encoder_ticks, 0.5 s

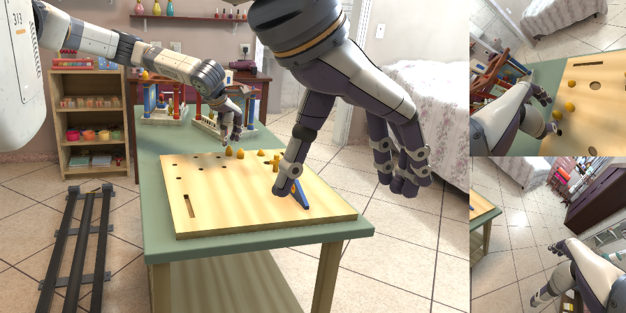R joints 5 110 -2 116 -89 51 -149, 484 -419 287, 0 0 -100, 100 0 0, 96, tips 15 -12 123, 21 106 124, 4 106 125, -13 107 122, -28 104 102. L joints 66 51 -81 105 37 -91 100, 568 298 70, 0 0 -100, -71 -71 0, 40, tips 15 -20 124, 24 -75 126, 7 -75 125, -10 -40 66, -21 -39 60. Torso joints 671. Base. Camera 294 -704 439, 26 89 -38, 96 -26 5
2105,3301,2021,3367,1039,2626,352,96,15,-12,123,21,106,124,4,106,125,-13,107,122,-28,104,102,2803,2634,1122,3245,2467,1018,3188,40,15,-20,124,24,-75,126,7,-75,125,-10,-40,66,-21,-39,60,671,0,0,2048

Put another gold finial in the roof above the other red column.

2104,3300,2019,3368,1035,2623,353,96,15,-12,123,21,106,124,4,106,125,-13,107,122,-28,104,102,2786,2628,1105,3229,2448,1044,3203,26,15,-27,124,24,-64,126,7,-68,125,-10,-40,66,-22,-39,59,673,0,0,2048
